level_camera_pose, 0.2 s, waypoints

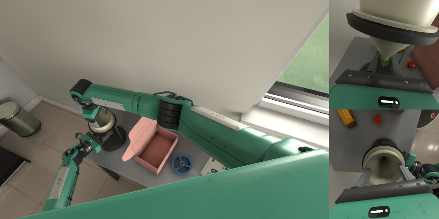R -313 655 415, 1 100 0, -13 0 -99, 81. L -314 773 413, 55 23 80, 82 0 -57, 35. Base. Head -12 54. Camera 868, 0 81 59, 100 0 0
R422664354501600500487500401081 L422693353555523580582500443035 B500500500 E500500

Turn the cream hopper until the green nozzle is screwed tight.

R422664354500600499487499401071 L422693353555523580582500443032
